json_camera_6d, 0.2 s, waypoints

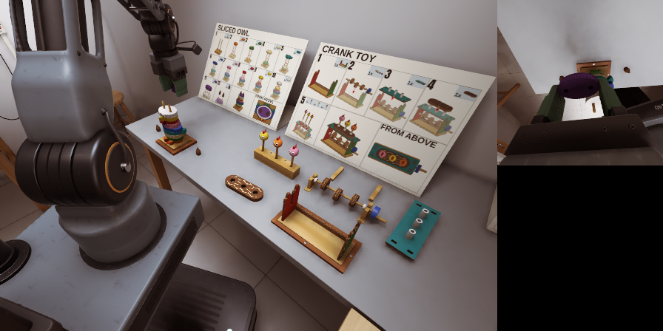R -233 -243 756, 3 74 67, 79 40 -47, 57. Base. Camera 1227, -2 -75 -67
{"arm": {"position": [-0.233, -0.243, 0.756], "rotation": [0.617, -0.541, 0.571, 0.786, 0.400, -0.472], "gripper": 0.057}, "base": [0.000, 0.000, 0.000]}

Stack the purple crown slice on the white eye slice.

{"arm": {"position": [-0.242, -0.223, 0.712], "rotation": [0.651, -0.516, 0.557, 0.759, 0.419, -0.499], "gripper": 0.054}, "base": [0.000, 0.000, 0.000]}
